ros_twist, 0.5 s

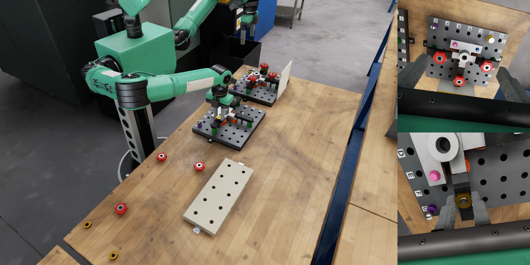R 527 37 96, 0 0 -100, 99 14 0, 25. L 386 453 285, 0 -1 -100, -18 98 0, 110. Base. Camera 1070 -683 824, -50 54 -67, 75 66 -4

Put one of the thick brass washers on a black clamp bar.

right_twist: {linear: {x: -0.001, y: 0.000, z: -0.014}, angular: {x: 0.00, y: 0.00, z: 0.01}}
right_gripper: {position: 0.000}
left_twist: {linear: {x: 0.000, y: 0.000, z: 0.000}, angular: {x: 0.00, y: 0.00, z: 0.00}}
left_gripper: {position: 0.110}
cmd_vel: {linear: {x: 0.000, y: 0.000}, angular: {z: 0.000}}
